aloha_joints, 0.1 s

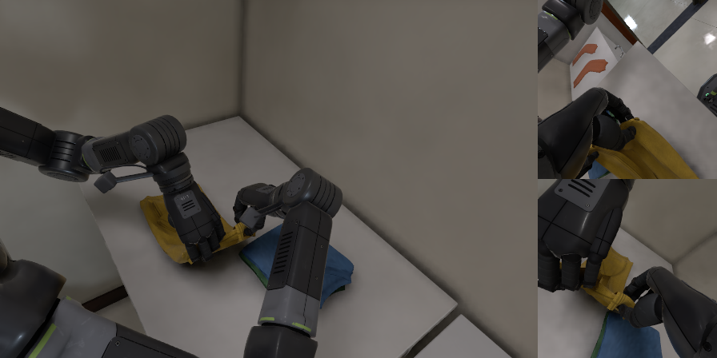R joints 38 40 -34 97 88 -79 -44, 432 -150 141, -7 15 -99, 18 98 13, 5, tips 16 40 123, 21 60 125, 4 60 125, -13 55 122, -28 57 110. L joints 42 1 -58 105 48 -91 -26, 318 -123 140, 15 10 -98, 17 98 13, 7, tips 16 -38 123, 21 -59 124, 4 -62 124, -13 -58 122, -28 -59 109. Torso joints 341. Base. Camera 86 -498 682, 58 51 -64, 70 -71 8
[0.735, 0.019, -1.016, 1.838, 0.840, -1.595, -0.450, 0.08, 0.016, -0.038, 0.123, 0.021, -0.059, 0.124, 0.004, -0.062, 0.124, -0.013, -0.058, 0.122, -0.028, -0.059, 0.109, 0.659, 0.692, -0.598, 1.696, 1.531, -1.370, -0.775, 0.05, 0.016, 0.040, 0.123, 0.021, 0.060, 0.125, 0.004, 0.060, 0.125, -0.013, 0.055, 0.122, -0.028, 0.057, 0.110, 0.341, 0.000, 0.000, 0.000]

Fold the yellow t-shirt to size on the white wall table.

[0.726, 0.051, -0.996, 1.867, 0.858, -1.590, -0.461, 0.00, 0.016, -0.043, 0.122, 0.021, -0.057, 0.124, 0.004, -0.061, 0.124, -0.013, -0.057, 0.122, -0.028, -0.059, 0.109, 0.679, 0.672, -0.616, 1.698, 1.507, -1.375, -0.747, 0.00, 0.016, 0.046, 0.121, 0.021, 0.054, 0.123, 0.004, 0.058, 0.124, -0.013, 0.055, 0.122, -0.027, 0.057, 0.110, 0.341, 0.000, 0.000, 0.000]
